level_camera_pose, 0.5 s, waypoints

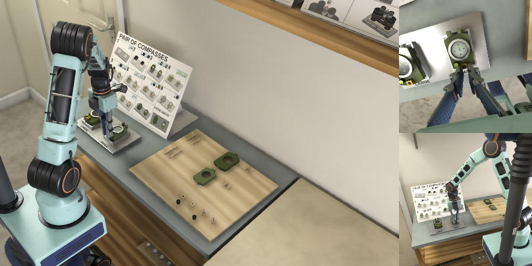R -325 1077 1253, -1 100 -3, 72 -1 -69, 12. Base. Camera 1147, 1 65 76, 100 -2 0
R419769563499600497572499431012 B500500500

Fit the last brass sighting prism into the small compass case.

R419770563499600497572499431008
